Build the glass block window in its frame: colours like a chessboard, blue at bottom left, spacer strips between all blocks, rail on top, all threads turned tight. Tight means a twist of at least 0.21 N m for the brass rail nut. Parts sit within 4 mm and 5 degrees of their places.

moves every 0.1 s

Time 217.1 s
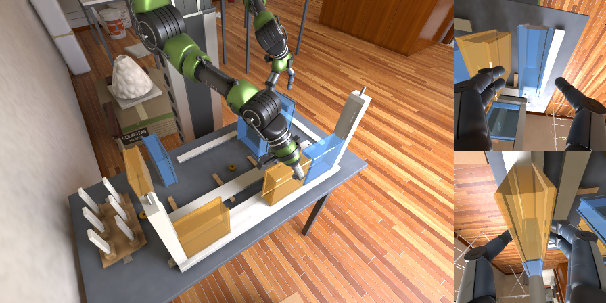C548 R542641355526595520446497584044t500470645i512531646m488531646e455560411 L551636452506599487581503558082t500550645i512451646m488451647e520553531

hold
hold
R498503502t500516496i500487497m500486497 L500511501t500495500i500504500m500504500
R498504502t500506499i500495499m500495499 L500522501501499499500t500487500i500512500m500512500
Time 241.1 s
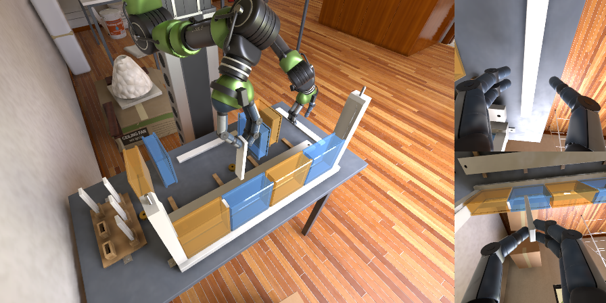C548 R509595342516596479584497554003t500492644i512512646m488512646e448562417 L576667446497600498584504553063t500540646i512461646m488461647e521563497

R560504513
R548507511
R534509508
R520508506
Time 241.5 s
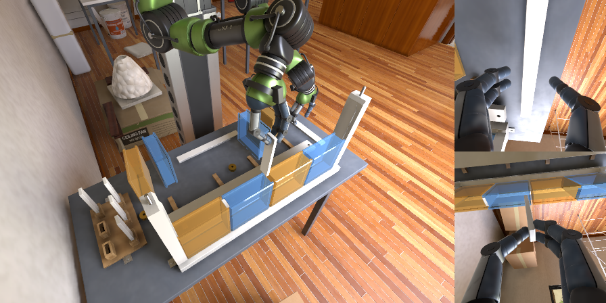C548 R524598346517596480584497554003t500492644i512512646m488512646e458559413 L576667446497600498584504553063t500540646i512461646m488461647e521563497

R509506503
hold
hold
R499500500
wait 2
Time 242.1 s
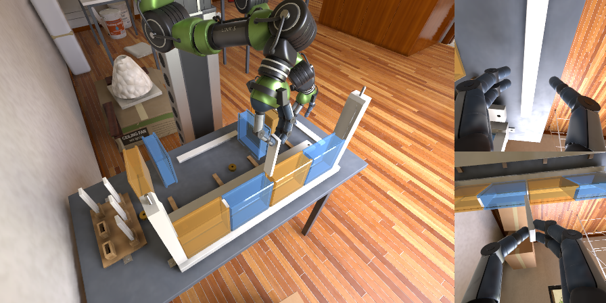C548 R526599346517596480584497554003t500492644i512512646m488512646e459559413 L576667446497600498584504553063t500540646i512461646m488461647e521563497

R499504499502500497500
R499508498503500495500
R499512499503500495500
R499512500
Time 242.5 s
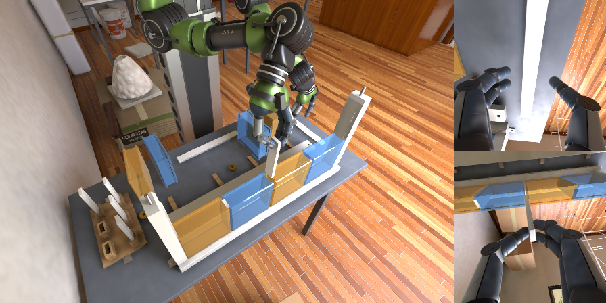C548 R526601345520596482584492554003t500492644i512512646m488512646e458559413 L576667446497600498584504553063t500540646i512461646m488461647e521563497

R499511500
R499510500
R499508501
R499506501
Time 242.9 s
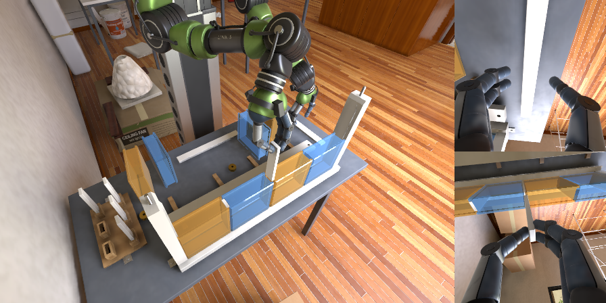C548 R526605345522596483584491554003t500492644i512512646m488512646e458559413 L576667446497600498584504553063t500540646i512461646m488461647e521563497

R499504501
hold
hold
hold
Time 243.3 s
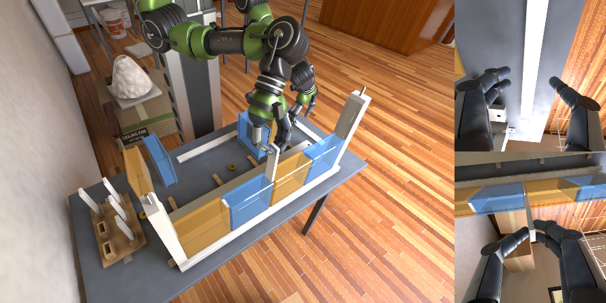C548 R526606345522596483584491554003t500492644i512512646m488512646e458559413 L576667446497600498584504553063t500540646i512461646m488461647e521563497

hold
R499508501500501500500
R499519501
R499534501500501500500
R499544501
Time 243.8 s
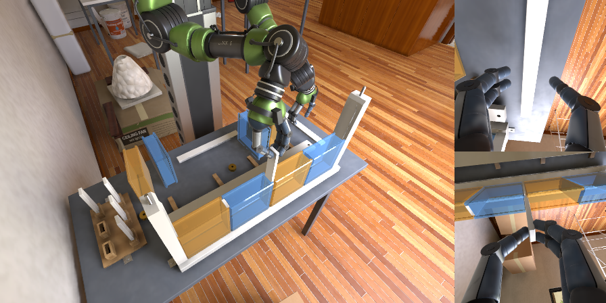C548 R526612345521596483584491553003t500492644i512512646m488512646e457559413 L576667446497600498584504553063t500540646i512461646m488461647e521563497

R499550501
R499550501
R499542501t500523487i500476488m500477488
R499532501
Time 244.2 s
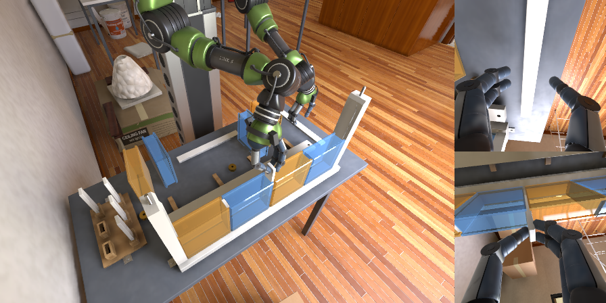C548 R526628345521596483584491553004t500492644i512512646m488512646e458559412 L576667446497600498584504553063t500540646i512461646m488461647e521563497

R499518501
hold
hold
hold
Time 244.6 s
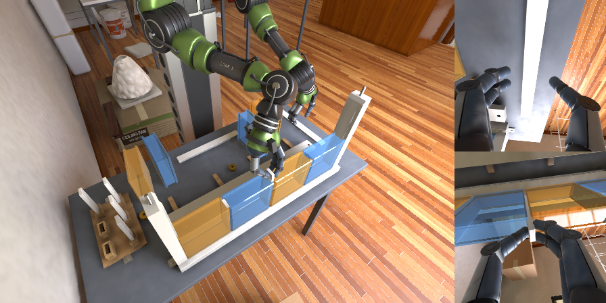C548 R526632345521596483584491553004t500491644i512512646m488512646e459559412 L576667446497600498584504553063t500540646i512461646m488461647e521563497

hold
Rt500512494i500488495m500488495
R499498500t500501500i500499500m500499500
R499497500t500499500i500501500m500501500
R499495500t500498500i500503500m500503500
R499490501t500497499i500503499m500503499
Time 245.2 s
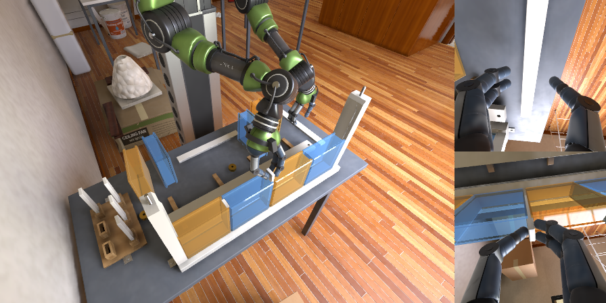C548 R526631345521596483584491553009t500488645i512515646m488515646e459559412 L576667446497600498584504553063t500540646i512461646m488461647e521563497

R497485501t500490500i500508500m500508500
R486480498t500487500i500510500m500510500
R472479495499500500500t500489501i500507501m500507501
R455483490i500504500m500504500
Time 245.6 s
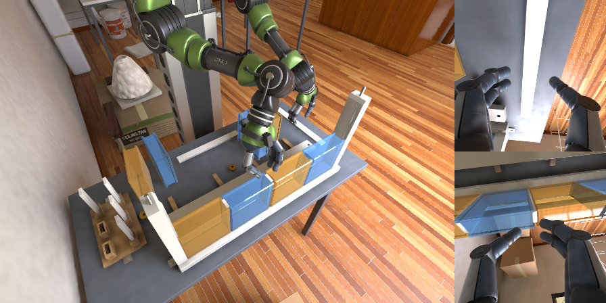C548 R521626344521596482584491553030t500476645i512523647m488523647e456560413 L576667446497600498584504553063t500540646i512461646m488461647e521563497

R443489487498500500500
R435496485
R432500485498500500500
R431503485
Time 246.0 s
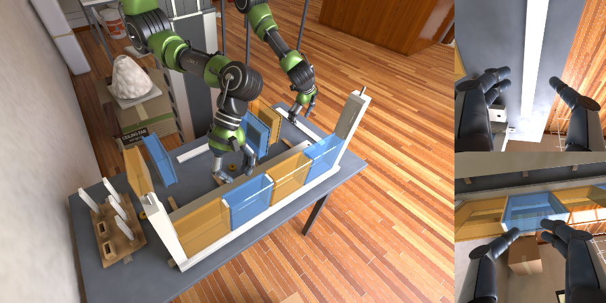C548 R501624338522596481584491553033t500475646i512524646m488524646e444563419 L576667446497600498584504553063t500540646i512461646m488461647e521563497

R431504485498500501500
R432504486498500501500
R432504486497500501500
R431504486
